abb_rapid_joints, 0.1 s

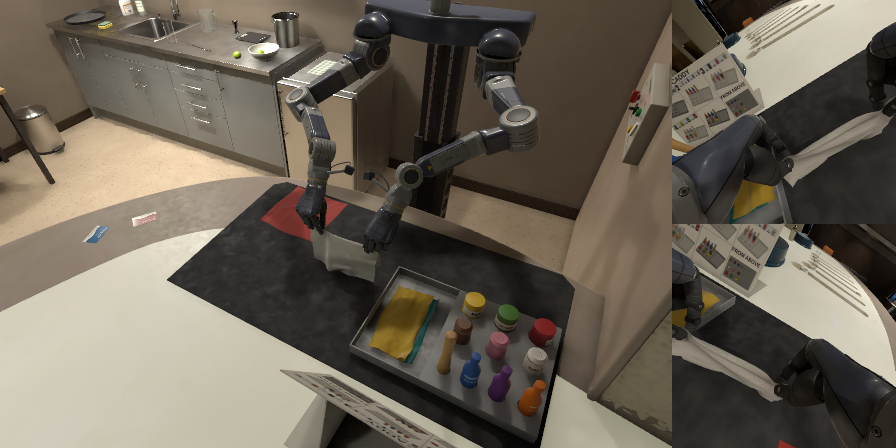R joints 27 67 -83 70 44 -54 52, 648 -88 132, 2 18 -98, 100 1 2, 0, tips 14 37 125, 18 50 125, 6 45 63, -10 43 56, -22 42 51. L joints 24 85 -109 70 59 -40 68, 648 79 132, 2 -17 -98, -100 2 -2, 0, tips 15 -40 123, 17 -54 124, 6 -45 63, -10 -43 56, -22 -42 51. Torso joints 788. Base. Camera 1401 453 989, -62 -40 -67, -51 86 -4
T_ROB_R: MoveAbsJ [27.3,66.9,-83.4,70.1,44.2,-54.2,52.0], vmax, fine, tool0;
T_ROB_R: g_MoveTo 0.0;
T_ROB_R: Set_thumb [13.5,37.2,125.1];
T_ROB_R: Set_index [18.0,50.1,125.3];
T_ROB_R: Set_middle [6.3,44.8,62.7];
T_ROB_R: Set_ring [-9.7,42.8,55.9];
T_ROB_R: Set_little [-21.8,41.5,50.9];
T_ROB_L: MoveAbsJ [24.3,84.5,-108.7,69.8,59.1,-40.2,67.5], vmax, fine, tool0;
T_ROB_L: g_MoveTo 0.0;
T_ROB_L: Set_thumb [15.4,-39.7,123.1];
T_ROB_L: Set_index [16.5,-53.5,124.4];
T_ROB_L: Set_middle [6.5,-44.9,62.8];
T_ROB_L: Set_ring [-10.4,-43.3,55.6];
T_ROB_L: Set_little [-21.9,-41.8,51.2];
Set_torso [788.4];
Set_base [0.0,0.0,0.0];

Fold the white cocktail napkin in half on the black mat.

T_ROB_R: MoveAbsJ [28.8,64.9,-84.6,72.2,41.8,-53.9,53.6], vmax, fine, tool0;
T_ROB_R: Set_thumb [16.7,59.4,116.6];
T_ROB_R: Set_index [20.1,31.1,116.5];
T_ROB_R: Set_middle [6.4,44.5,63.4];
T_ROB_R: Set_ring [-9.8,43.0,55.7];
T_ROB_R: Set_little [-21.3,41.0,51.6];
T_ROB_L: MoveAbsJ [25.0,83.6,-110.3,71.8,55.7,-39.6,71.2], vmax, fine, tool0;
T_ROB_L: Set_thumb [17.1,-54.2,117.3];
T_ROB_L: Set_index [19.0,-38.6,117.6];
T_ROB_L: Set_middle [6.4,-44.8,62.6];
T_ROB_L: Set_ring [-10.6,-43.6,55.3];
T_ROB_L: Set_little [-21.3,-41.3,51.5];
Set_torso [789.3];
Set_base [-0.1,0.0,0.0];
